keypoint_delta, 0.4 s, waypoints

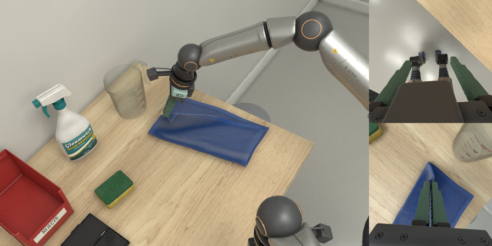R -130 856 742, -38 92 5, -1 -6 100, 3. L 93 792 261, 0 100 0, -16 0 99, 80. Camera 963, -7 77 63, 100 9 0

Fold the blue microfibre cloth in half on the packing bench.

R502499505499499496499499505 L500500500
